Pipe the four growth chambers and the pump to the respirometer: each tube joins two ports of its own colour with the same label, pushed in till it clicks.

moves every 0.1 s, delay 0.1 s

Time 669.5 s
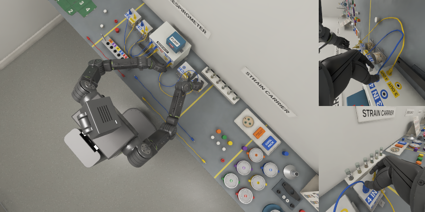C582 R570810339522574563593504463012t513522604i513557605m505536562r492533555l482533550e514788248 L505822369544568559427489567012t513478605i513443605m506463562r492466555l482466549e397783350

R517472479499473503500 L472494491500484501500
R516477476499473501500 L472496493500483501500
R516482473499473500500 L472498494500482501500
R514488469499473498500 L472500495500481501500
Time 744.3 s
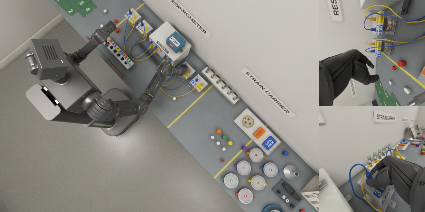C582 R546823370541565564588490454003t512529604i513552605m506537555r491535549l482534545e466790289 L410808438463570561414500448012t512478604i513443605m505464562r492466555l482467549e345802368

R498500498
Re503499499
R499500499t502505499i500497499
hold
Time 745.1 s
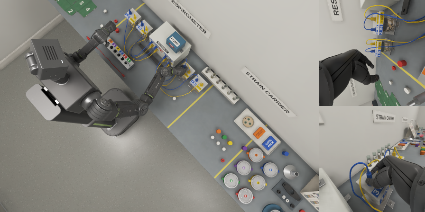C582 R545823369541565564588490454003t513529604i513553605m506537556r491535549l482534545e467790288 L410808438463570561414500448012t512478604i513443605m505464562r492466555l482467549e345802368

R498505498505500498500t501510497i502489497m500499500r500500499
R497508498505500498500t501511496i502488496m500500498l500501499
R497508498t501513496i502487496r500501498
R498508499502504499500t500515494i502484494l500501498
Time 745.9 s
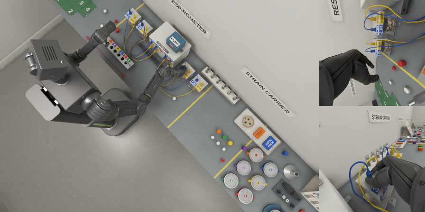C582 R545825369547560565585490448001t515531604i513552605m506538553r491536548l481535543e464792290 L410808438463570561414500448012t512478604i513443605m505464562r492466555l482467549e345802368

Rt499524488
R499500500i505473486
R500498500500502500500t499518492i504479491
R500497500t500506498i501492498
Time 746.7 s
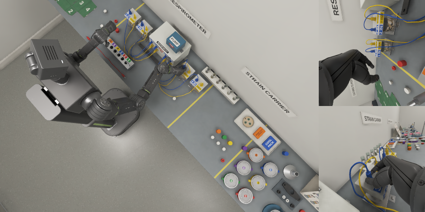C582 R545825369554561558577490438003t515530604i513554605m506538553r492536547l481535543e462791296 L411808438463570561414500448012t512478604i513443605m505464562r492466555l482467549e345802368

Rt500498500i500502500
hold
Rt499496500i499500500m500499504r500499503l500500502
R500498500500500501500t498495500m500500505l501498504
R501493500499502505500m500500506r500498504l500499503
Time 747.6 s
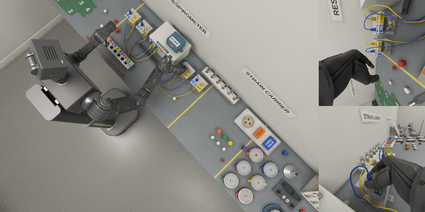C582 R546822369551566555576495435011t513522605i513557605m506536560r492534553l482533548e463790298 L410808438463570561414500448012t512478604i513443605m505464562r492466555l482467549e345802368

Rr500500501l500500501
Rm499501501r500500501
Rt500504500i500497500m499501501
Rt500506500i500495500
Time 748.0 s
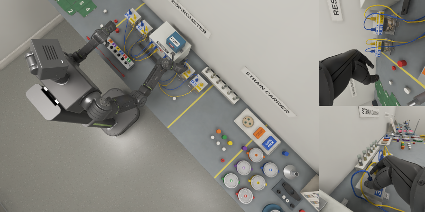C582 R546819369546573550573500432012t513522605i513557605m506536562r492534555l482533550e464788301 L410808438463570561414500448012t512478604i513443605m505464562r492466555l482467549e345802368

Rt499506500i500495500
Rt500506500i501494500
Rt500506500i501494500
Rt500506500i500494500
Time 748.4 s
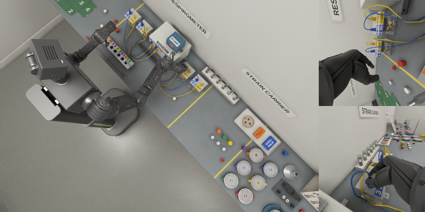C582 R546819369546573550573500432003t513528605i513552606m505536562r492534555l482533550e464788301 L410808438463570561414500448012t512478604i513443605m505464562r492466555l482467549e345802368

Rt500506500i500494500
Rt500503499i500497499
Rt500507497i501493497m500500499r500500499
Rt501514495i502486495m501500497r500500497l500500498
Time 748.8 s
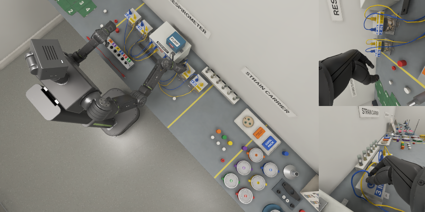C582 R546819369546573550573500432000t513532606i513548606m505537562r492534555l482533550e464788301 L410808438463570561414500448012t512478604i513443605m505464562r492466555l482467549e345802368

Ri502487496l501500498
R499501498m500500497
R498504497t501512497i502489497m500500497r500500498l501501498
R498508497t500509498i501492498r500500498l500500498
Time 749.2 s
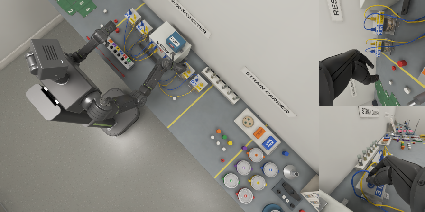C582 R546819369546573550573500432000t513533605i513547606m506537559r492534553l483533548e464788301 L410808438463570561414500448012t512478604i513443605m505464562r492466555l482467549e345802368

R498512497t500510497i501491497m500500497r500500498l500500498
Rt500512496i502489496r500501498l500500498
Rt499513496i502488496m500501498
R500510499t499513496i502487496r500501498l500501499
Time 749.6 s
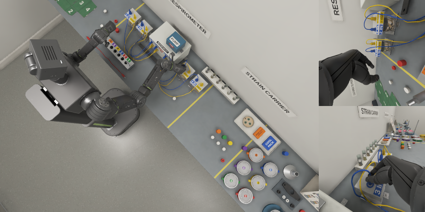C582 R545820369547572550573500432000t515533606i514546606m505537556r492534550l482533545e464788301 L410808438464571561414500448012t512478604i513443605m505464562r492466555l482467549e345802368

Rt498514495m500501498l500501499
Rr500501498l500501499
Rt498514495i501487495l500501499
hold
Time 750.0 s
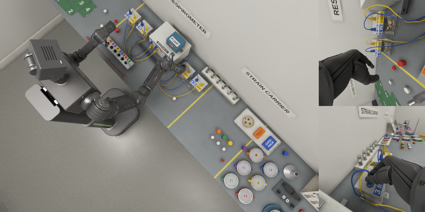C582 R545820369547572550573500432000t516533606i515546606m505538554r492535548l482534544e464788301 L410808438464571561414500448012t512478604i513443605m505464562r492466555l482467549e345802368

R499511498
R497514497
R497515498
hold
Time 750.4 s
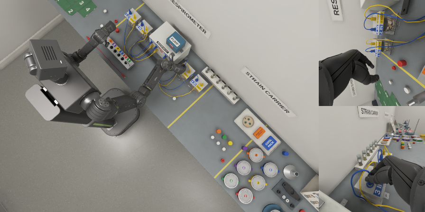C582 R546820368547572551573500432000t516533606i514545606m505538553r492536548l482535543e464788301 L410808438464571561414500448012t512478604i513443605m505464562r492466555l482467549e345802368

R497515499
hold
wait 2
R497514498
R496515498
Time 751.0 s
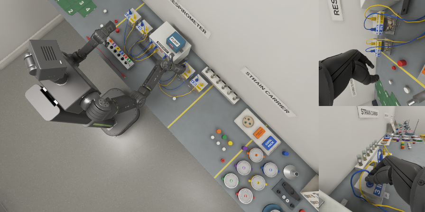C582 R545820368548572551573499432000t516533606i514544606m505538553r492536548l482535543e464788301 L410808438464571561414501448012t512478604i513443605m505464562r492466555l482467549e345802368

R496515499
hold
R496515500
R497515500
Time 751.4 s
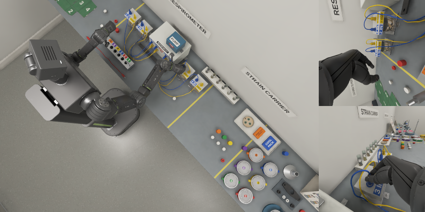C582 R545820368548572551573499432000t516533606i514544606m505538553r492536548l482535543e464789301 L410808438464571561414500448012t512478604i513443605m505464562r492466555l482467549e345802368

R499515500
R499515499
R499515498e502499499
hold
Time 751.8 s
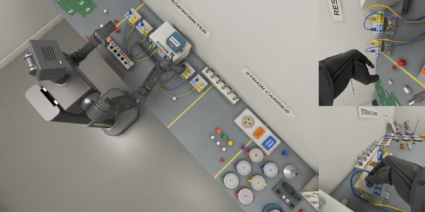C582 R545820369548572551573499432000t516533606i514544606m505538553r492536548l482535543e464788301 L410808438464571561414501448012t512478604i513443605m505464562r492466555l482467549e345802368

R498515498
hold
hold
hold
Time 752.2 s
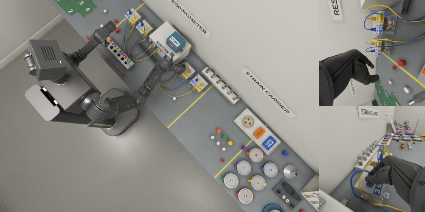C582 R545820369548572551573499432000t516533606i514544606m505538553r492536548l482535543e464788300 L410808438464571561414501448012t512478604i513443605m505464562r492466555l482467549e345802368

R499510498
R500505498i502489496r499501499
R500503499t497508497i501494498m500499502r500500501l500500501
R500502499t496497499i499504500m500500505r500497503l501499503
R499501499t496490499i498511500m500498507r500497506l501498505
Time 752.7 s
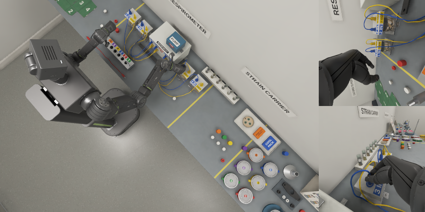C582 R545820369547573550573500432000t516533606i514545606m505537554r492536548l482535544e464788300 L410808438463571561414500448012t512478604i513443605m505464562r492466555l482467549e345802368

R499501499t496489499i498513500m500499507r500499506l500499503
Rt497489499i498513500m500500502r500501504
Rt499496499m500500502r500501503l500500501
Rt500499500i500501500m500500501
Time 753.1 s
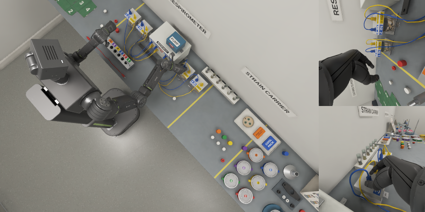C582 R545821369546573550573500432013t512521604i512557605m505537561r492534554l482533548e464788300 L410808438463570561414500448012t512478604i513443605m505464562r492466555l482467549e345802368

Rl500500501
Ri500498500l500500501
Rl500500501
Rt500501500
R500497500
R500496500t500503500i500497500
R500496500t500505500i500494500
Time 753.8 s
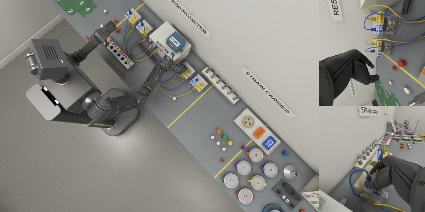C582 R545821369546573550573500432012t512522604i512557605m506536562r492534556l482533549e464788300 L410808438463570561414500448012t512478604i513443605m505464562r492466555l482467549e345802368

hold
Rt500505500i501494500
Rt500504500i501494500
Rt500504500i501494500
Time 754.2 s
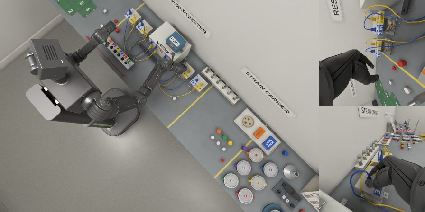C582 R545820369546573550573500432004t512527605i513551606m505536562r492534556l482533549e465788300 L410808438463570561414500448012t512478604i513443605m505464562r492466555l482467549e345802368

R499499500t500505500i500494500
Rt500501499i500497499
Rt500506498i501493497m500500499r500500499
Rt501508497i502491496m500500497r500500497l501500498
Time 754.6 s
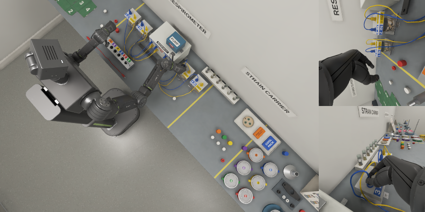C582 R545820369546573550573500432000t512530605i513547606m505536562r492534556l482533549e464788301 L410808438463570561414500448012t512478604i513443605m505464562r492466555l482467549e345802368

hold
R499501498t501505499i501495499m500500497
R499503497m500500497r500500498l500500498
R499507497r500500498
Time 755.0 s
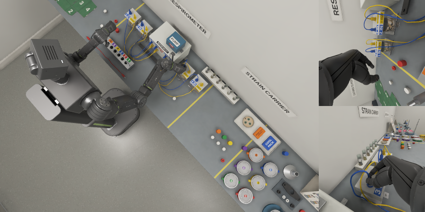C582 R545820369546573550573500432000t513530604i514546606m506536559r492534553l482533548e464788301 L410808438463570561414500448012t512478604i513443605m505464562r492466555l482467549e345802368

R499510497
R499510498t500506498i501494498r500501499
R499510498t499507498i500493498r500501499l500501499
Rt499508497i501492497m500501499r500501498
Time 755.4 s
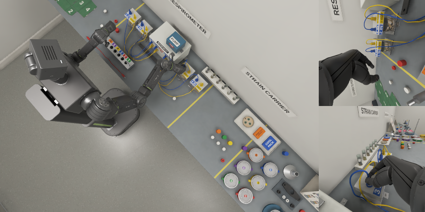C582 R545820368547573550573500432000t515529605i515545606m506536557r492534551l482533546e464788300 L410808438464571561414500448012t512478604i513443605m505464562r492466555l482467549e345802368

Rt499509497i501491497m500501498l500501499
Rt499511497i501491496r500501498l500501498
Rm500500498
Rm500500498r499501498
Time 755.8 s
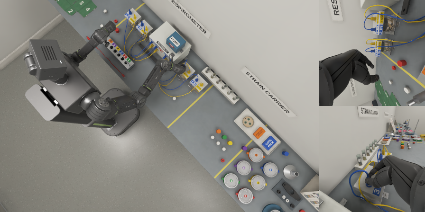C582 R545821368547572550573500432000t515529605i515544606m506537555r492535549l482535544e464788300 L410808438464571561414500448012t512478604i513443605m505464562r492466555l482467549e345802368

R500511499l500500499
R500513499
R501514499
R501514499
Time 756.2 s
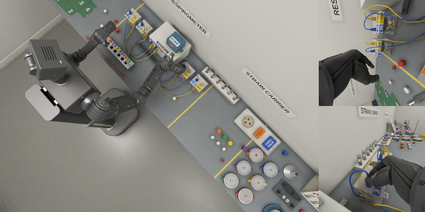C582 R545821368547572551573500432000t515529605i515545605m506537553r491536547l482535543e464788300 L410808438464571561414501448012t512478604i513443605m505464562r492466555l482467549e345802368

hold
R502513499
hold
hold
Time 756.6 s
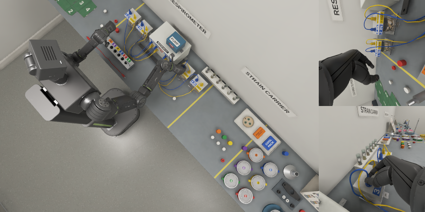C582 R545822368547572550573500432000t516529605i514545605m506537553r491536547l481535543e464788300 L410808438464571561414500448012t512478604i513443605m505464562r492466555l482467549e345802368

R500504500
R499500501
R499498501t497506498i500496499m500500501r500499501l500500501
R498497501t497499499i499505500m500498503r500498505l500499503
